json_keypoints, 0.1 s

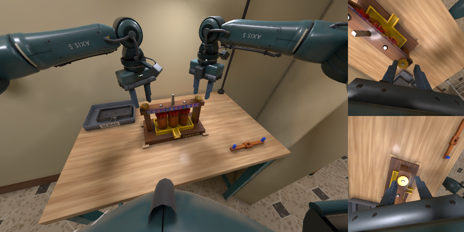R 520 -145 190, -1 0 -100, -76 -65 1, 46. L 478 88 190, 0 0 -100, -64 77 0, 41. Base. Head -4 42. Camera 113 -5 438, 74 -5 -67, -7 -100 0
{"right": {"points": [521.0, -144.2, 310.3, 545.2, -123.3, 190.1, 495.4, -166.0, 190.6]}, "left": {"points": [477.4, 87.5, 310.5, 457.9, 111.2, 190.4, 497.1, 63.9, 190.5]}, "base": [0.0, 0.0, 0.000], "head": [-0.066, 0.729]}

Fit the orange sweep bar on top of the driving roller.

{"right": {"points": [503.8, -168.8, 313.9, 520.8, -141.7, 193.7, 485.6, -197.0, 194.1]}, "left": {"points": [452.3, 99.3, 324.1, 427.7, 117.8, 204.1, 476.8, 80.9, 204.1]}, "base": [0.0, -0.1, 0.000]}
